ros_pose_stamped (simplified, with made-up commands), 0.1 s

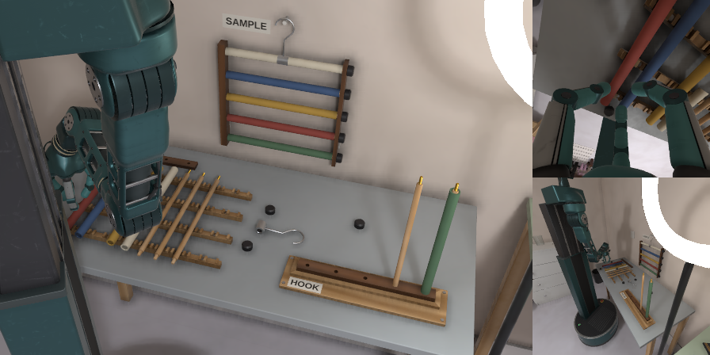R -73 387 801, 0 0 -100, 84 -54 0, 34, tips 0 -26 153, 22 13 152, -22 13 152. Base. Camera 43 -745 1759, 23 73 -64, 96 -28 2
pose: {position: {x: -0.0729, y: 0.3874, z: 0.8006}, orientation: {x: -0.876, y: -0.482, z: -0.003, w: 0.001}}
gripper: {position: 0.0344}
thumb: {thumb_x: 0.0000, thumb_y: -0.0257, thumb_z: 0.1529}
index: {index_x: 0.0219, index_y: 0.0127, index_z: 0.1523}
middle: {middle_x: -0.0220, middle_y: 0.0127, middle_z: 0.1523}
base: {forward: 0.0000, left: 0.0000, turn_left: 0.000}

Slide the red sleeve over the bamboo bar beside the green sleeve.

pose: {position: {x: -0.0722, y: 0.3875, z: 0.7950}, orientation: {x: -0.876, y: -0.482, z: -0.003, w: 0.001}}
gripper: {position: 0.0343}
index: {index_x: 0.0220, index_y: 0.0132, index_z: 0.1524}
middle: {middle_x: -0.0221, middle_y: 0.0132, middle_z: 0.1524}
base: {forward: 0.0002, left: 0.0000, turn_left: 0.000}
